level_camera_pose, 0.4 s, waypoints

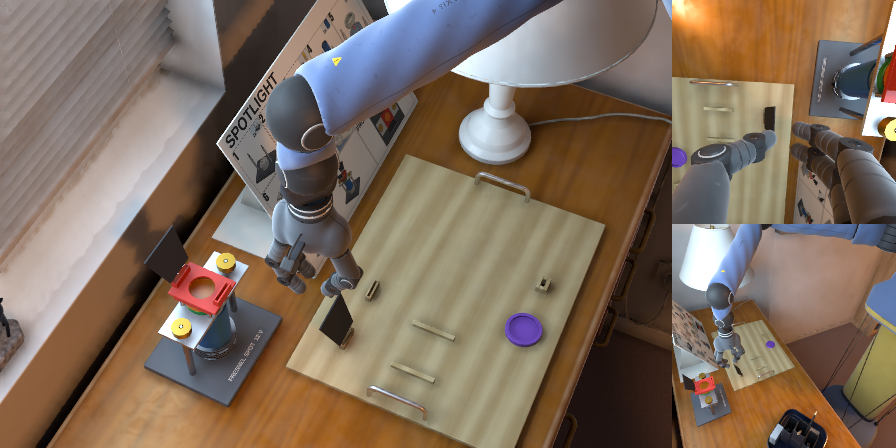R -47 1309 842, 1 100 -1, -90 1 44, 18, tips 0 -21 176, 15 19 178, -15 20 178. Base. Camera 2222, -1 81 58, 100 1 0
R488827460501600499410501544018t500500500i500500500m500500500 B500500500

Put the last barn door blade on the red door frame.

R491840460501600499410501543018
